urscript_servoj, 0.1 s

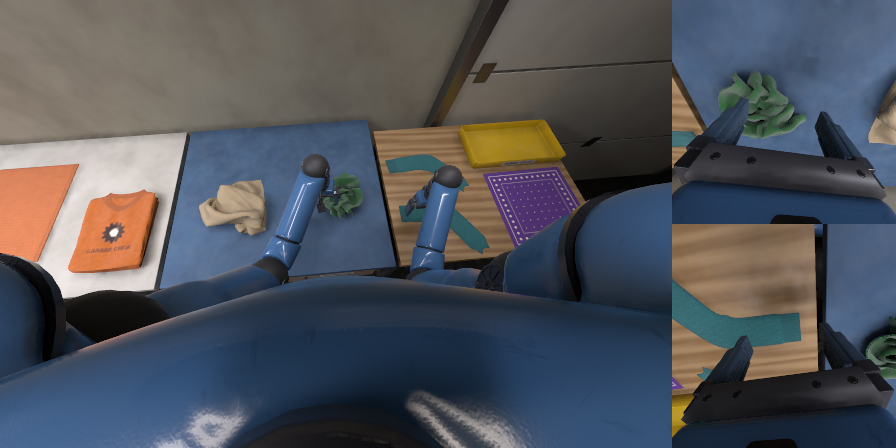R joints 24 4 102 0 -104 -23, 431 -367 934, 3 -1 -100, 0 100 -1, 94. L joints -27 16 91 -1 -100 16, 504 0 962, 10 -4 -99, 19 98 -2, 94. Torso joints 803. Base. Head -6 67. Camera 88 -6 1704, 38 -4 -92, -11 -99 0
servoj([0.4123, 0.0623, 1.7834, 0.0069, -1.8154, -0.4100]) # right
rq_move(0) # right
servoj([-0.4753, 0.2818, 1.5798, -0.0121, -1.7505, 0.2856]) # left
rq_move(0) # left
set_torso([0.803])
set_base([0.000, 0.000, 0.0000])
set_head([-0.1057, 1.1736])

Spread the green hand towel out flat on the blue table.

servoj([0.2951, 0.0307, 1.7970, 0.0159, -1.7838, -0.2905]) # right
servoj([-0.4310, 0.2710, 1.5502, -0.0116, -1.6762, 0.1891]) # left
